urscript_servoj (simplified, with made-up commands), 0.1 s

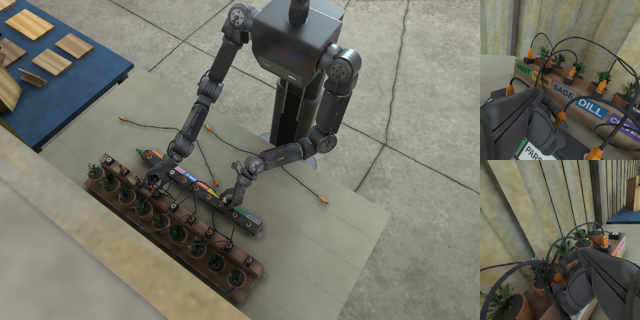R joints 35 8 -26 65 -21 -45 118, 728 -154 135, 72 43 -55, 49 -87 -4, 1, tips 13 29 91, 20 48 92, 5 38 52, -8 37 46, -19 36 43. L joints 15 10 -36 85 -31 -42 126, 599 61 68, 63 -57 -53, -66 -75 2, 2, tips 14 -29 90, 15 -49 92, 6 -38 52, -9 -36 47, -18 -35 43. Torso joints 824. Base. Camera 977 430 1314, -40 -29 -87, -59 81 0
right: servoj([0.6104, 0.1334, -0.4547, 1.1428, -0.3707, -0.7779, 2.0665])
right: rq_move(251)
right: set_thumb([0.013, 0.029, 0.091])
right: set_index([0.020, 0.048, 0.092])
right: set_middle([0.005, 0.038, 0.052])
right: set_ring([-0.008, 0.037, 0.046])
right: set_little([-0.019, 0.036, 0.043])
left: servoj([0.2550, 0.1820, -0.6239, 1.4880, -0.5426, -0.7333, 2.1956])
left: rq_move(248)
left: set_thumb([0.014, -0.029, 0.090])
left: set_index([0.015, -0.049, 0.092])
left: set_middle([0.006, -0.038, 0.052])
left: set_ring([-0.009, -0.036, 0.047])
left: set_little([-0.018, -0.035, 0.043])
set_torso([0.824])
set_base([0.000, 0.000, 0.0000])

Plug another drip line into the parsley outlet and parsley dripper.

right: servoj([0.6331, 0.1336, -0.4359, 1.1430, -0.2153, -0.8301, 1.9944])
right: rq_move(255)
right: set_thumb([0.016, 0.041, 0.085])
right: set_index([0.017, 0.038, 0.085])
right: set_middle([0.005, 0.038, 0.053])
right: set_ring([-0.009, 0.037, 0.046])
right: set_little([-0.018, 0.036, 0.043])
left: servoj([0.2446, 0.1794, -0.6137, 1.4848, -0.5606, -0.7050, 2.2214])
left: rq_move(255)
left: set_thumb([0.015, -0.040, 0.084])
left: set_index([0.017, -0.039, 0.085])
left: set_middle([0.006, -0.037, 0.053])
set_base([0.000, 0.000, -0.0002])
